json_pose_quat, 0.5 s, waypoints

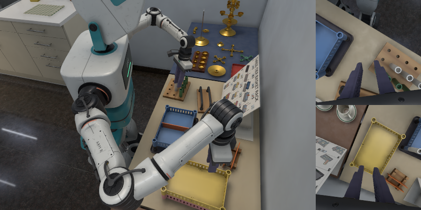R 450 -359 320, 0 1 -100, 0 100 1, 24. L 362 235 162, -18 -8 -98, -40 91 0, 30. Base. Camera 316 -692 969, -6 68 -73, 100 3 -5
{"right": {"position": [0.450, -0.359, 0.320], "rotation": [0.000, -0.002, -1.000, -0.003], "gripper": 0.024}, "left": {"position": [0.362, 0.235, 0.162], "rotation": [0.097, 0.205, -0.974, 0.023], "gripper": 0.030}, "base": [0.000, 0.000, 0.000]}

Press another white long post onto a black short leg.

{"left": {"position": [0.356, 0.327, 0.135], "rotation": [0.118, 0.225, -0.967, 0.027]}}
